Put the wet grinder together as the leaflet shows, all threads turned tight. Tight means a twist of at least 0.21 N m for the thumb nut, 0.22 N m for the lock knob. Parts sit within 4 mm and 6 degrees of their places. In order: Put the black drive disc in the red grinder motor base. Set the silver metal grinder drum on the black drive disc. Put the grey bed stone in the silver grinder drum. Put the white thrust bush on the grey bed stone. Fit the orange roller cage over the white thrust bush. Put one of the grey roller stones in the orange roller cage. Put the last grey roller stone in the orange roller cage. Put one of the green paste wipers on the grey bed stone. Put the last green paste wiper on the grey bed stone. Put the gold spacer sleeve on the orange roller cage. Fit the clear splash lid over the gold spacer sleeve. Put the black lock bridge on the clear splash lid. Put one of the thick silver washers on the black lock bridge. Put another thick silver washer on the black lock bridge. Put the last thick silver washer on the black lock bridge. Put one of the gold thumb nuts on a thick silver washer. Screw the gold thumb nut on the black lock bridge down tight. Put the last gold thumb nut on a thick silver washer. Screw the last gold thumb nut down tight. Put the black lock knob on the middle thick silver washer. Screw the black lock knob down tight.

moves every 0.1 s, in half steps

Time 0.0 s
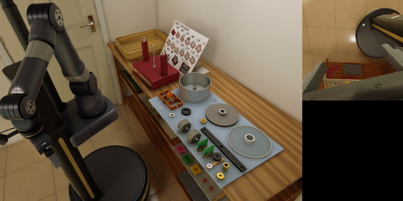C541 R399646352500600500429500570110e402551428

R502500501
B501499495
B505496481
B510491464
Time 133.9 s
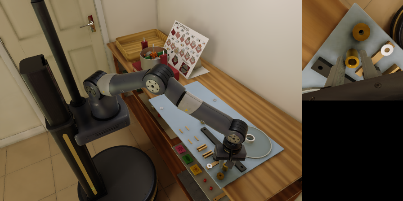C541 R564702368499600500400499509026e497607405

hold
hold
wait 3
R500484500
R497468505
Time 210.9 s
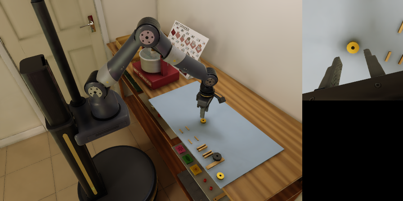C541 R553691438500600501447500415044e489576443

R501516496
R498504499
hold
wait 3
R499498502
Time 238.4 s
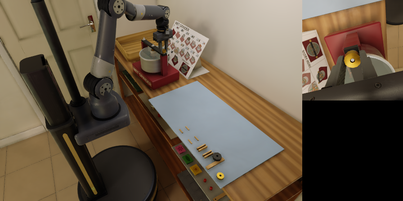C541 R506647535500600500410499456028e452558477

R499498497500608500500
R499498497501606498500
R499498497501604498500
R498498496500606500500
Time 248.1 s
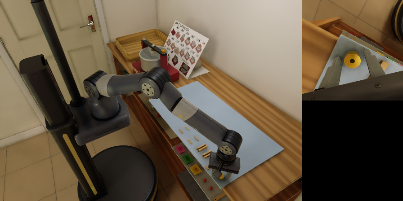C541 R556705358500600500405500530040e493607400

R499498502500500500460
R497498501500500500465
hold
hold
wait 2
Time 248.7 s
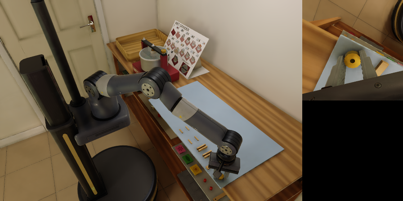C541 R556705358500600500405499530028e493607400

R500482500
R497468505
R489456527500492500500
R478454553500482500500
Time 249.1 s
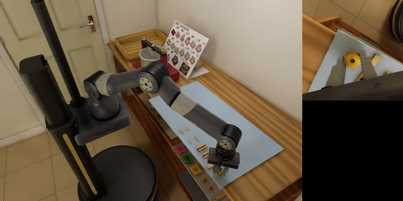C541 R554698362500600500403500526028e492602401

R470454576500474500500
R464460589500470500500
R462460595500468500500
R462460595500468500500
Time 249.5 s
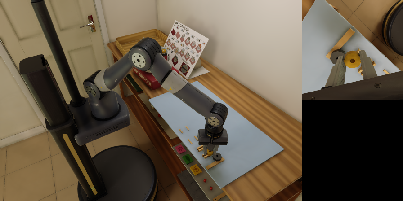C541 R547689381500600500400500504028e486584412

R462462595502468501500
R461462597502468501500
R462460595500470500500
R463462593500470500500
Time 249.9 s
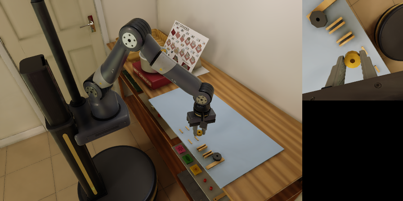C541 R538681402500600500402500480028e478570425

R462462595502468501500
R463462593502468501500
R462460595502468501500
R462462595502468501500
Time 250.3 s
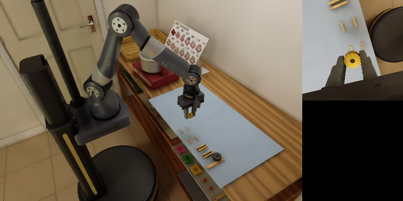C541 R530673423500600500410500457028e468561436

R462462595500468500500
R462462595500468500500
R463462593502468501500
R463462593502468501500
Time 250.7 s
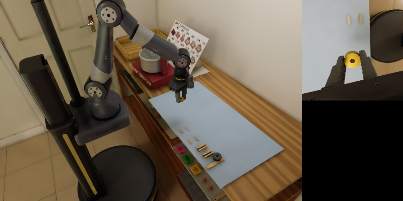C541 R521665443500600500423500436028e457554445

R463462593502470501500
R462462595502468501500
R464462596501468498500
R465462594501468498500
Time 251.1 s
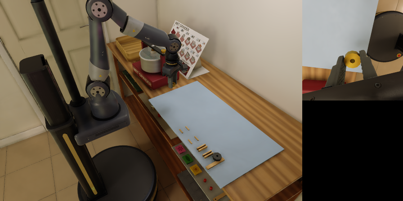C541 R513657464501600499441500419028e445551451

R464462592502470501500
R464460596502468501500
R464460596502468501500
R465462594502468501500
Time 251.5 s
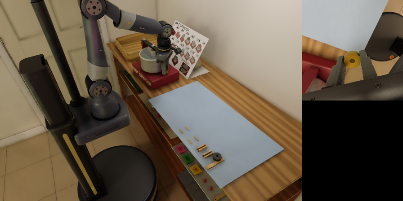C541 R505649484500600500462500408028e438549454

R465462594502468501500
R466462596502470501500
R465462597502470501500
R465464597500468500500
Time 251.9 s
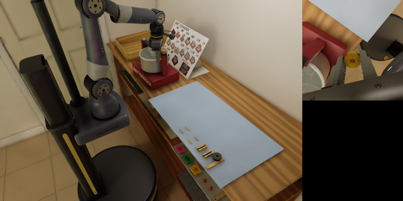C541 R497641505500600500485500401028e435549457

R466466596500468500500
R467468598502468501500
R468474600502468501500
R470478601502466501500
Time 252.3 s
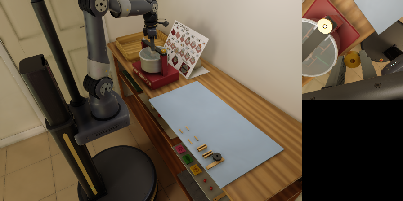C541 R489635527500600499510499401028e437550464

R471482603502466501500
R472484602502466501500
R473488603502466501500
R476492602503468499500
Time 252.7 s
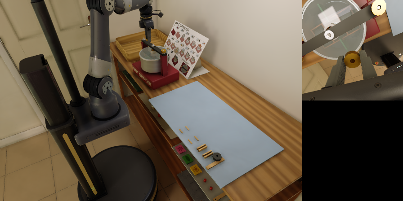C541 R483632550499600499535500407028e441554477

R476496602501468498500
R475498604500466500500
R477500605502466501500
R479500602502466501500
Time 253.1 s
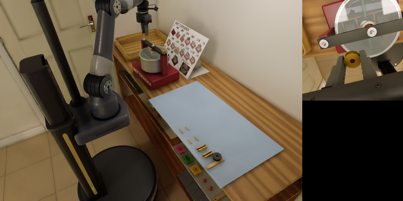C541 R478632573500600499558500419028e444563494

R479498592502470501500
R482500580503474499500
R488510553501482498500
R493518524500492500500
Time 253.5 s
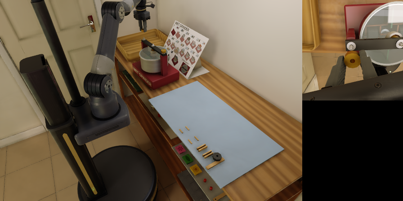C541 R474634588500600499571499430028e446574508

R498512506
hold
R499498497
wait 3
R501498496
R500498493
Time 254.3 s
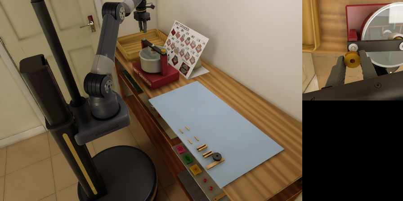C541 R474635589500600500571500430028e446575509

hold
hold
hold
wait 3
R499512497
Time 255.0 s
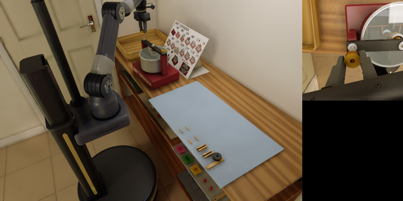C541 R474635588500600500571500430028e446575509

R498526496
R497534498
R498534499
R499530497
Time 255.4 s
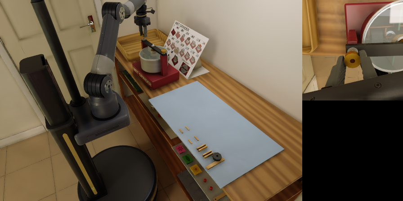C541 R474643588500600499571500430028e446575509

R499520497
R499516497
R499514497
R499508497
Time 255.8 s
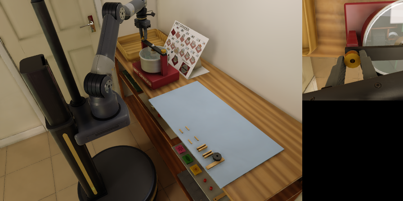C541 R474647588500600500571500430028e446576509

hold
hold
R499502497500520500500
R499502497500546500500
R499502497500574500500
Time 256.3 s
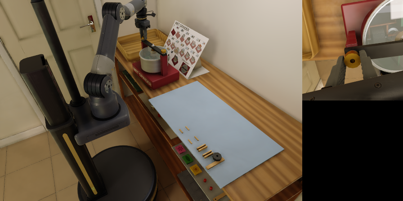C541 R474647588500600500559500419028e446576509

R499502497500596500500
R499502497500604500500
R499502497500606500500
R499502497500606500500
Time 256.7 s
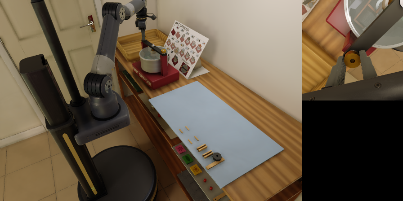C541 R474647588500600500488500401028e446576509

R501502496500606500500
R501502496500606500500
R501502496500604500500
R501500496500608500500
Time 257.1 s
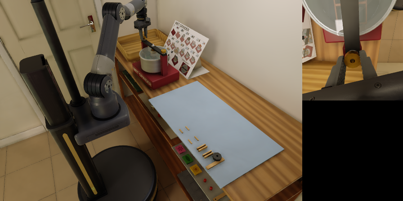C541 R474647588499600500422499438028e446576509

R501500496500608500500
R501500496500606500500
R501500496500606500500
R499500494500606500500
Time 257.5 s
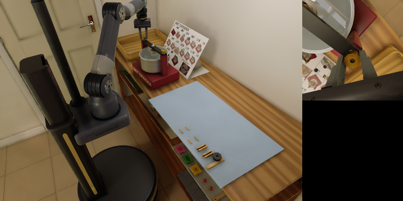C541 R474647588499600500401499514028e446576509

R499500494500606500500
R499500494500606500500
R498500496500606500500
R498500496500606500500
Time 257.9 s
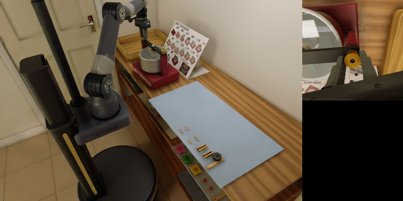C541 R474647588500600500440500580028e446576509

R498500496500606500500
R498500496500606500500
R498500496500606500500
R498500496500606500500
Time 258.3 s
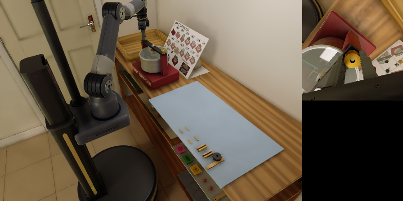C541 R474647588500600500516500599028e446576509

R498500496500604500500
R498500496500604500500
R498500496500602500500
R499500497500584500500
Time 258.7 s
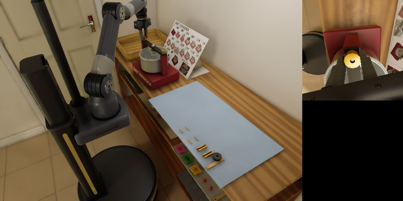C541 R474647588500600500580500560028e446576509

R499500497500558500510
R499500497500512500507
R499500497500464500500
R499498497500426500500
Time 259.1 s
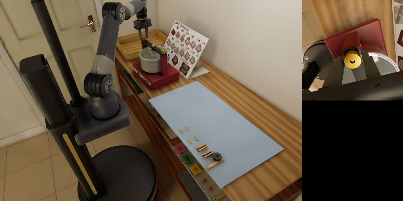C541 R474647588500600500586500550035e446576509

R499496497500404500500
R498496499500396500500
R498498499500392500500
R499500497500394500500
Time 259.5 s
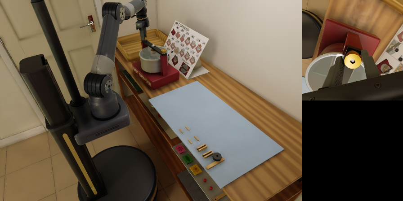C541 R474647588500600500528500596035e446576509

R499498497500392500500
R499498497500394500500
R499498497500392500500
R499498497500394500500
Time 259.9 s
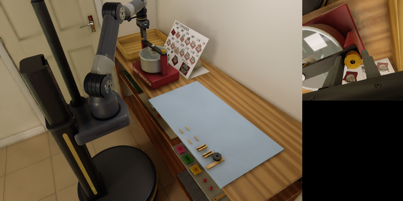C541 R474647588500600500450500587035e446576509

R499498497500392500500
R499498497500392500500
R499498497500394500500
R499498497500394500500
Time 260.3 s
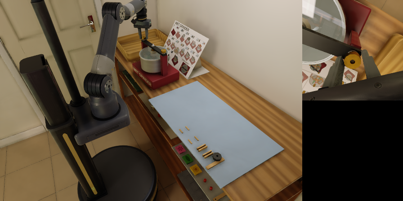C541 R474647588500600500403500524035e446575509

R499498497500392500500
R499498497500392500500
R499498497500394500500
R499498497500394500500
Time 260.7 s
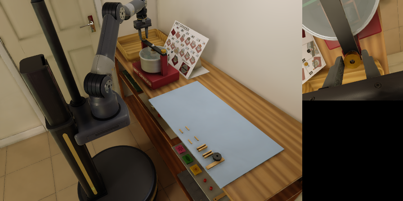C541 R474647588500600500416500446035e446576509

R499498497500394500500
R499498497500392500500
R499498497500394500500
R499498497501394498500
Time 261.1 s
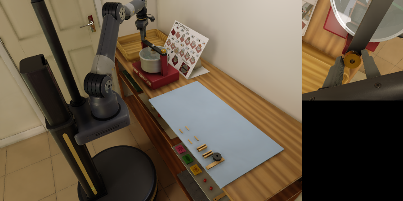C541 R474647588499600500481500402035e446576509

R499498497501398498500
R499498497500416500500
R499498497500444500465
R499498497500488500500
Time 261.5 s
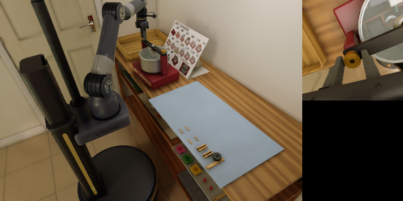C541 R474647588500600500542500409030e446576509

R499498497500534500500
R499498497500574500500
R499498497500598500500
R499498497500606500500
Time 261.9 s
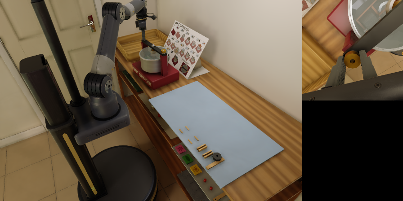C541 R474647588500600500496500400028e446576509

R499498497500608500500
R501498496500606500500
R501498496500608500500
R501498496500606500500
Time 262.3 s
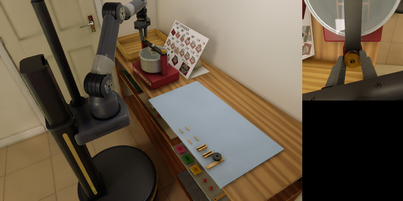C541 R474647588500600500425500434028e446576509

R501498496500608500500
R501498496500608500500
R501498496500608500500
R499498494500608500500
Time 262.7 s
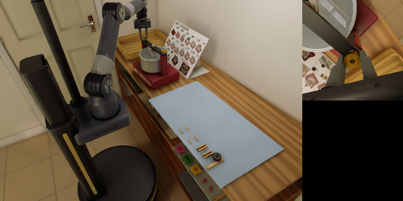C541 R474647588500600500400500509028e446576509

R499498494500606500500
R499498494500608500500
R498496496500608500500
R498496496500606500500
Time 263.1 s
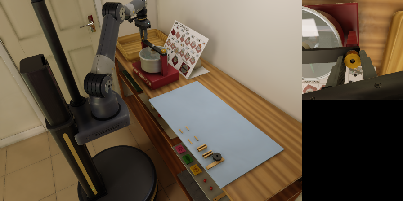C541 R474647588500600500438500578028e446576509

R498496496500606500500
R498496496500608500500
R498496496500608500500
R498496496500608500500
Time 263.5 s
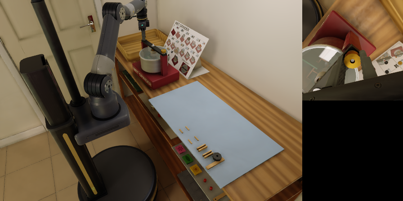C541 R474647588500600500513500599028e446576509

R498496496500606500500
R498496496500606500500
R499496497500604500500
R499496497500584500500
